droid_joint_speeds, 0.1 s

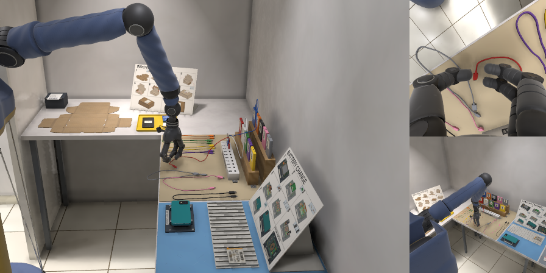R joints 35 112 -91 103 -35 8 116, 196 -882 39, -1 3 -100, 86 -52 -2, 21, tips 0 -22 158, 15 21 160, -15 21 160. Torso joints 849. Base. Camera -1655 -1012 1012, 91 -1 -42, 0 -100 3

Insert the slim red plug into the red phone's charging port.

[0.00, 0.00, -0.01, 0.02, 0.02, -0.07, 0.03, 0.87, 0.000, 0.000, 0.000, 0.000, -0.010, 0.008, 0.000, -0.011, 0.005, 0.001, 0.000, 0.000, 0.00]
